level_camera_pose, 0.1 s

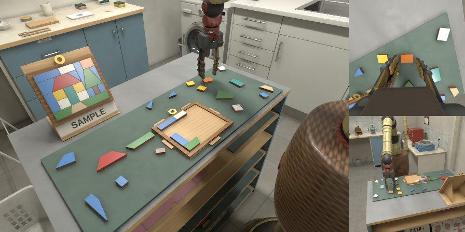R 135 486 904, -1 100 0, 94 0 34, 52. Camera 545, -2 63 77, 100 4 0
R534621476499600500594500534052

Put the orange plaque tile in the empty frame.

R534623476499600500594501534052
